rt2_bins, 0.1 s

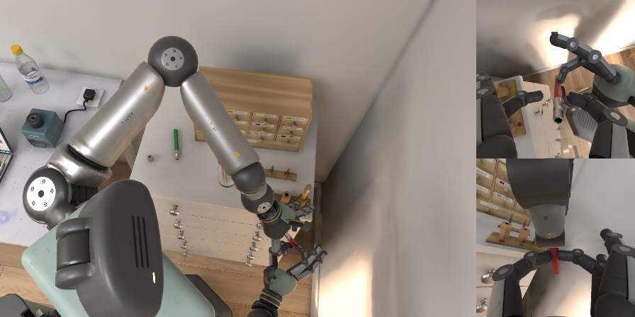R 442 -148 91, 95 30 8, 22 -84 50, 5, tips 0 -13 129, 23 77 145, 0 9 130, -23 77 145. L 435 -132 122, 22 -46 -86, -95 -30 -9, 35, tips 0 27 129, 23 -100 132, 0 -26 130, -23 -100 132. Base. Camera 86 -195 1125, 37 30 -88, 70 -71 5

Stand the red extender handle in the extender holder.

0 128 128 128 128 128 128 255 128 128 128 128 128 128 128 128 128 128 128 128 127 128 128 128 128 128 198 128 128 128 128 128 128 128 129 128 128 128 128 128 128 128
